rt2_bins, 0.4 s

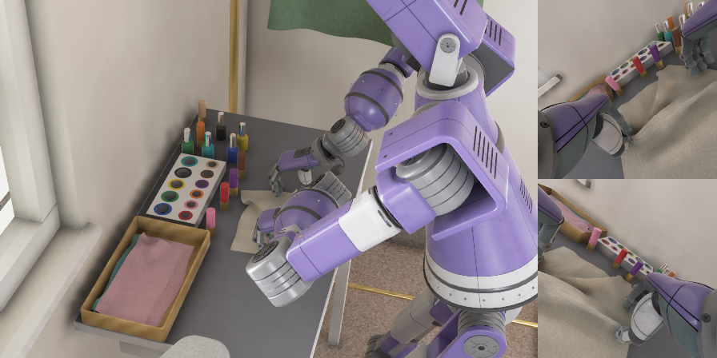R 351 -224 18, 11 0 -99, 99 0 11, 34, tips 15 20 124, 21 69 125, 4 68 126, -13 69 122. L 336 -41 15, 1 0 -100, -100 0 -1, 0, tips 12 -41 122, 19 -52 126, 4 -55 123, -13 -47 122. Base. Camera 66 1254 1281, 17 -76 -63, -97 -25 4

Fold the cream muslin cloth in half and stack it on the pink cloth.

0 129 128 127 128 139 128 175 128 132 129 128 128 128 128 128 128 128 128 128 128 128 128 128 128 128 255 128 128 128 128 128 128 128 128 128 128 128 128 128 128 128
